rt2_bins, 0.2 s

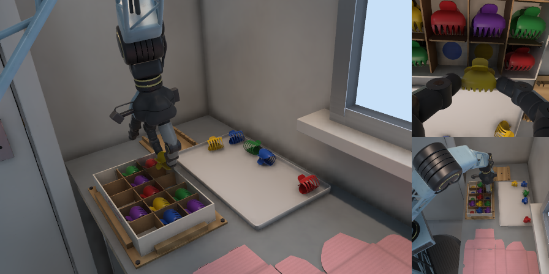R 661 89 101, 9 1 -100, 48 87 5, 43, tips 0 -36 176, 30 119 162, 0 30 178, -30 120 160. Base. Camera 47 -392 527, 77 45 -46, 47 -88 -8

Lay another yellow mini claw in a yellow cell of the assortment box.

0 127 134 127 128 128 128 188 128 128 128 128 128 128 128 128 128 128 128 128 128 128 128
